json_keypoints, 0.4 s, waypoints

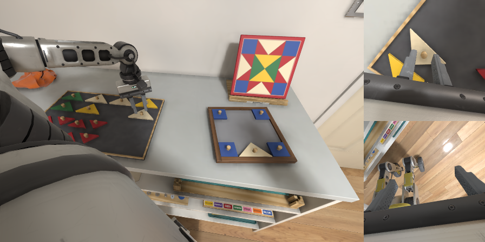R 274 -297 1059, 0 0 -100, 0 -100 0, 110. L 337 453 849, -7 -12 -99, -89 46 1, 29. Base. Head 39 47. Camera 102 50 1253, 53 43 -74, 63 -78 0
{"right": {"points": [273.6, -296.5, 1179.0, 273.8, -231.5, 1059.0, 273.6, -361.5, 1059.1]}, "left": {"points": [345.5, 467.0, 968.1, 315.4, 464.5, 849.4, 359.2, 441.6, 849.1]}, "base": [0.0, 0.0, 0.000], "head": [0.681, 0.828]}

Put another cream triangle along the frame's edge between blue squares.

{"right": {"points": [273.8, -296.2, 1179.1, 274.0, -231.3, 1059.1, 273.8, -361.3, 1059.1]}, "left": {"points": [345.6, 467.0, 953.1, 315.6, 464.5, 834.3, 359.4, 441.5, 834.0]}, "base": [-0.2, 0.0, 0.000], "head": [0.680, 0.828]}
